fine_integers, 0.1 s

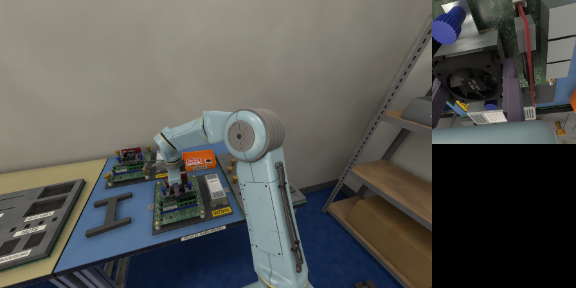R 517 188 56, 0 0 -100, 100 -1 0, 58. Camera 26 160 526, 81 -23 -53, -28 -96 0
51652,18840,5557,22303,22121,35,5816

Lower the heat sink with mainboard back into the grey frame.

51642,18834,5559,22309,22122,20,7200
